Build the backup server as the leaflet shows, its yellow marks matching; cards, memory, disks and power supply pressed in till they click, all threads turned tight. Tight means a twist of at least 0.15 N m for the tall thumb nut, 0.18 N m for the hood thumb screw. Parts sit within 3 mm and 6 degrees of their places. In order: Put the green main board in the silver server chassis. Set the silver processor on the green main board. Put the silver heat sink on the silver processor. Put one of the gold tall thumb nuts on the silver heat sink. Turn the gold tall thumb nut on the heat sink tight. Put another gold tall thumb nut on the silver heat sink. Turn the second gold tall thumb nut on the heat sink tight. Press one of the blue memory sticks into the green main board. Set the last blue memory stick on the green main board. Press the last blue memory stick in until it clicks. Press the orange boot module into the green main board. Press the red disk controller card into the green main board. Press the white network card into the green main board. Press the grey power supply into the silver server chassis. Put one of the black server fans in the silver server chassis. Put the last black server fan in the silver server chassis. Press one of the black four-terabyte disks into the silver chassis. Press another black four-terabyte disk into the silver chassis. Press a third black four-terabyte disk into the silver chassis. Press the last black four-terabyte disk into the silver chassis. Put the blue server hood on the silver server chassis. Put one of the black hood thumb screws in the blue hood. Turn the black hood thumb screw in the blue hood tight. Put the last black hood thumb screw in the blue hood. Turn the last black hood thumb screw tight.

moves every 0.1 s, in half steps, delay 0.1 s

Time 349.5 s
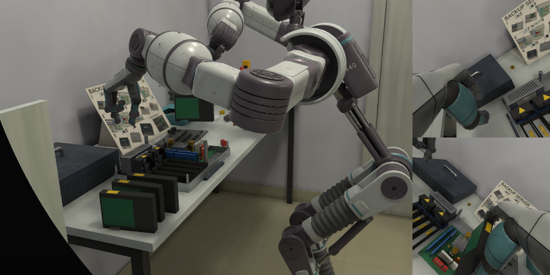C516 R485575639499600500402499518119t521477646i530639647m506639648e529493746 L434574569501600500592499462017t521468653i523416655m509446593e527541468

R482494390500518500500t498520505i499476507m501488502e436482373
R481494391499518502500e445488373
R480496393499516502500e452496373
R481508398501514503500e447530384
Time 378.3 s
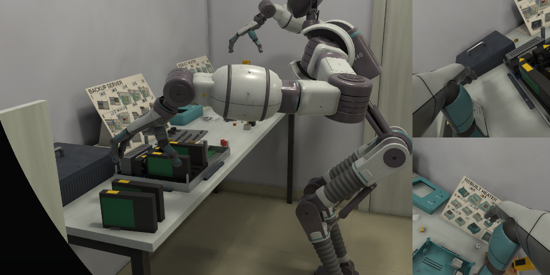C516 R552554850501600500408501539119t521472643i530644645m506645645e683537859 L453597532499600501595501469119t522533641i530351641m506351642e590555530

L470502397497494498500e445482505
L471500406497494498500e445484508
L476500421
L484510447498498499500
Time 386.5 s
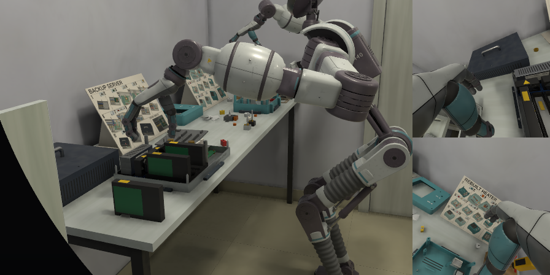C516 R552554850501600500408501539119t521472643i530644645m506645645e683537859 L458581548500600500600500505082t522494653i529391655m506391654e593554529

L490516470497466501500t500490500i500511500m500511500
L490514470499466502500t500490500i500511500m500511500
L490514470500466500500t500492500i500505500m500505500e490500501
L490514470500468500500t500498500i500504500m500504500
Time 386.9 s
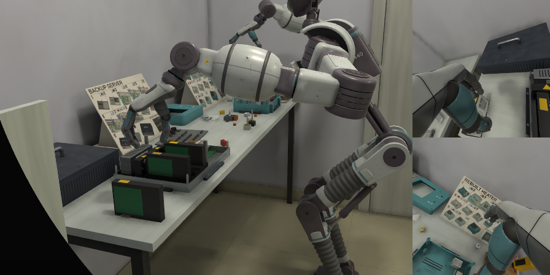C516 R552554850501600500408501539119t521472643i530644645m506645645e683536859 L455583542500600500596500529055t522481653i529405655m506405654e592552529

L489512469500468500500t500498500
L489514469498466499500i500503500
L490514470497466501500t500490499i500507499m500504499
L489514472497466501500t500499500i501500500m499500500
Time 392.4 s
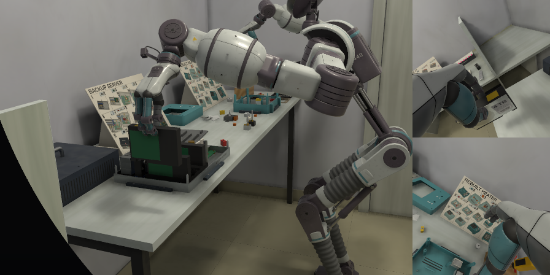C516 R552554850501600500408501539119t521472643i530644645m506645645e683537859 L463569526500600499537501593020t521461652i530421654m506420653e582550530

L578506542
Re500502500 L574508548e563498494
L565510558501502498500e558474494
Re501502498 L555510567e547458496
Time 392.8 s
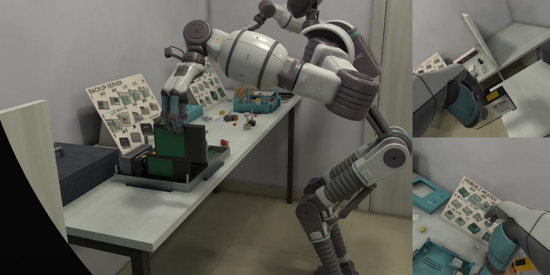C516 R552554850501600500408501539119t521472643i530644645m506645645e683537859 L479571534500600499537502593020t521461652i530421654m506420653e596552529

L537508577e523448498
Re500498500 L521510584e501444498
L502510586e477444500
L489508585501500498500e460446501
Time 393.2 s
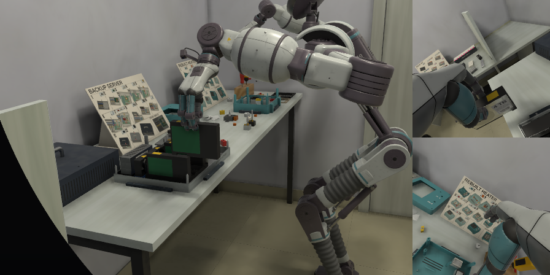C516 R552554850501600500408501539119t521472643i530644645m506645645e683538859 L488574549500600498538502592020t521461652i530421654m506420653e602543528

L477512585e439458504
L469510584t504472490m501511496
L463508581
L463506578
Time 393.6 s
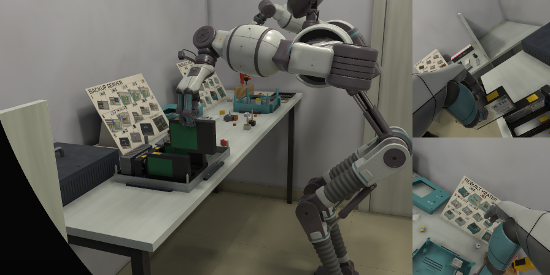C516 R552554850501600500408501539119t521472643i530644645m506645645e683537859 L484577567500600498538501592020t521461652i530421654m506420653e590534529

L463508578
L463514578
L465524575
L469534565
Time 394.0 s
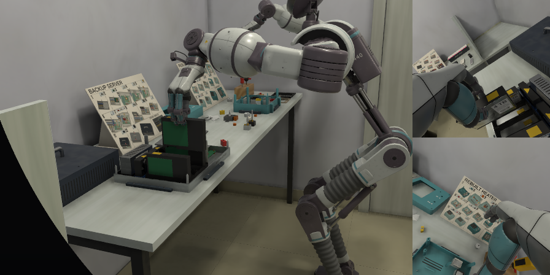C516 R552554850501600500408501539119t521472643i530644645m506645645e683537859 L477579583501600499538501592020t522462652i530422654m506421653e572536532

L481552542500502500500
L493562519
L501556503
L503540499
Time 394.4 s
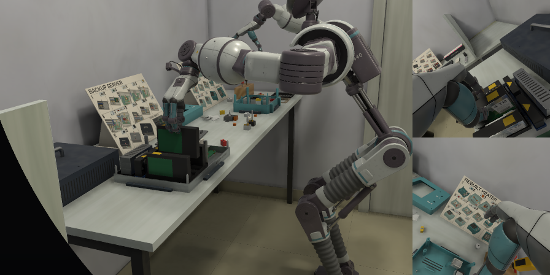C516 R552554850501600500408501539119t521472643i530644645m506645645e683537859 L472590592501600498539501592020t522462652i530422654m507421653e562537535

L503518499
hold
hold
hold
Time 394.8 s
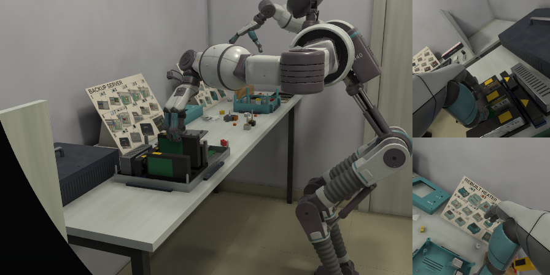C516 R552554850501600500408501539119t521472643i530644645m506645645e683537859 L472596592501600499539501592020t522462652i530422654m507421653e563537535

L500496500
hold
L500500500
L502504497501498498500
L500508496
L501508498
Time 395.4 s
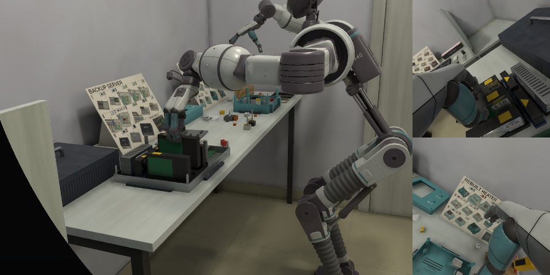C516 R552554850501600500408501539119t521472643i530644645m506645645e683537859 L472597592501600499538501592020t522462652i530422654m507421653e563537535

L500508500
L502508501
L500508500
L502508501
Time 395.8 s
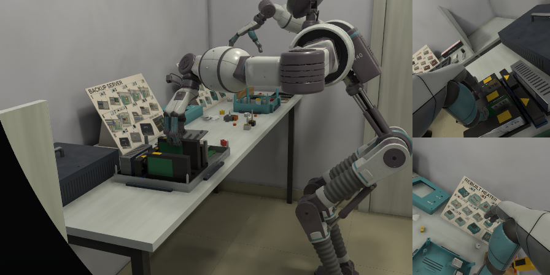C516 R552554850501600500408501539119t521472643i530644645m506645645e683537859 L472600592501600499538500593020t522462652i530422654m507421653e563537535

L502506501
hold
L500496500t505471489i499519493m500511495
hold
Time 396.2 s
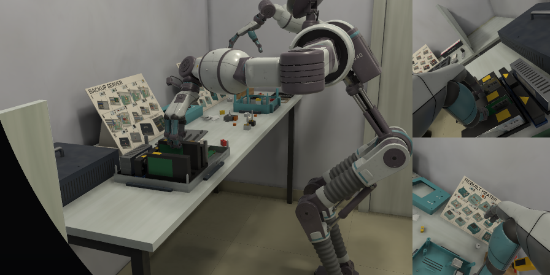C516 R552554850501600500408501539119t521472643i530644645m506645645e683537859 L473602592501600499538500593020t522462652i530422654m507421653e562537535

hold
hold
hold
L502494501
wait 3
L502500501t502485496i499510497m500506498
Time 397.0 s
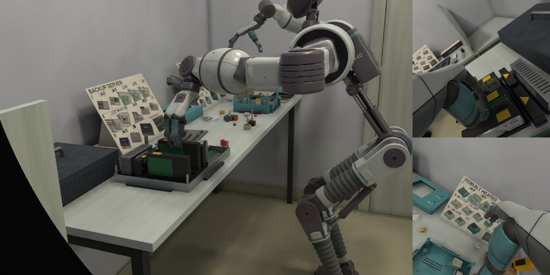C516 R552554850501600500408501539119t521472643i530644645m506645645e683537859 L473601592501600499538500592020t522462652i530422654m506421653e563537535

Lt500500501i500501500m500501500
Lt500501500i500499500m500499500
hold
Lt500501499i500500499m500500499
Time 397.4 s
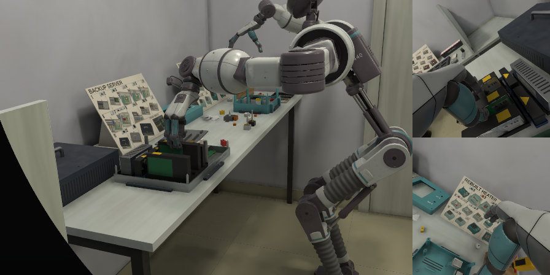C516 R552554850501600500408501539119t521472643i530644645m506645645e683537859 L473601591501600499538500593023t522463653i530419654m506419654e563537535

Lt500505500i500497500m500497500
L500500500i500496501m500496501
Lt499506501m500497501
Lt499506501
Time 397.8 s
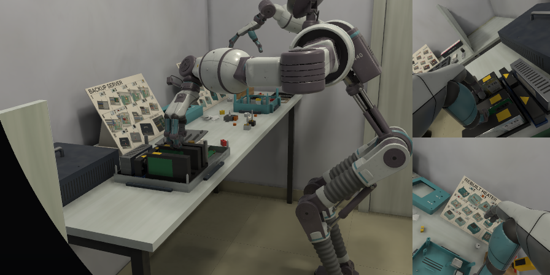C516 R552554850501600500408501539119t521472643i530644645m506645645e683537859 L473601592501600499538500593027t522464652i530417654m506417654e563537535

Lt499506501
L501494503t499507501
L502484501
L500474500t500503501e500506500
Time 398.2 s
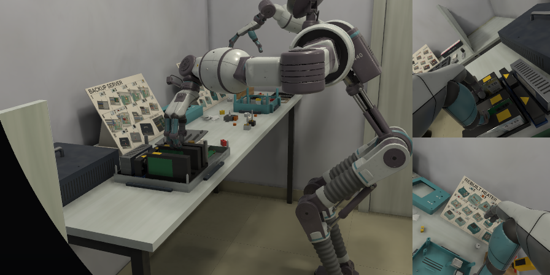C516 R552554850501600500408501539119t521472643i530644645m506645645e683537859 L473600592501600499538500593033t521469653i530416655m506416654e563537535

L500472500t500499500
L500480500t500498500i500499500m500499500
L500492500
L500498500
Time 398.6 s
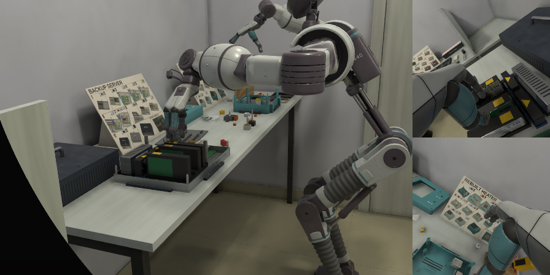C516 R552554850501600500408501539119t521472643i530644645m506645645e683538859 L473596592501600499538500592034t521470653i530416655m506416654e563538535

Lt500499500
hold
L500502500t500496500i500503500m500503500
L499506497t500495500i500505500m500504500
L499508497t500495500m500504500
L499508497t500496500i500505500m500504500
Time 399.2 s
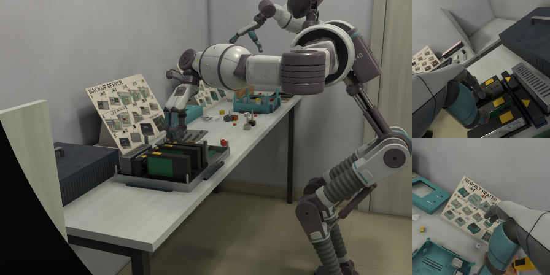C516 R552554850501600500408501539119t521472643i530644645m506645645e683538859 L473596592501600499538500593028t521466653i530418655m506418654e563538535

L498508499502502501500t500496500i500505500m500504500
L498510499t500496500i500505500m500504500
L500510500t500496500i500505500m500504500
L501508498t500496500i500505500m500504500
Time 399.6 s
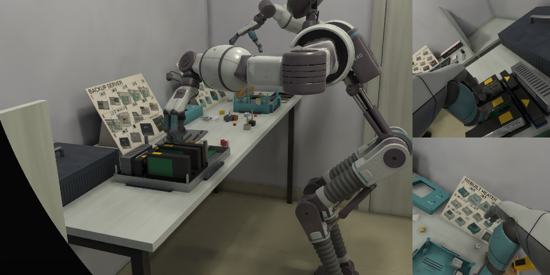C516 R552554850501600500408501539119t521472643i530644645m506645645e683538859 L472598591501600500539500592018t522461653i530424655m506422654e564538535

L498506499t500496500i500505500m500504500
Lt500496500i500506500m500504500
Lt500496500i500506500m500504500
Lt500496500i500506500m500504500
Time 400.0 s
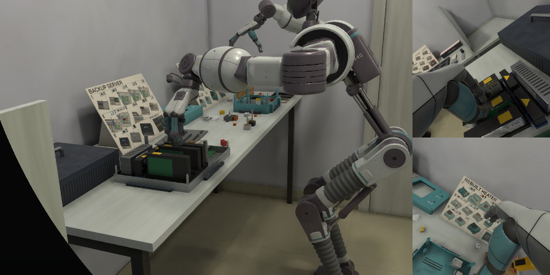C516 R552554850501600500408501539119t521472643i530644645m506645645e683538859 L472599591501600500539500592007t522456653i530430655m506427654e563538535

Lt500495500m500504500
Lt499495500m500504500
Lt499495500m500504500
L500504500t500497499i499503499m500501500
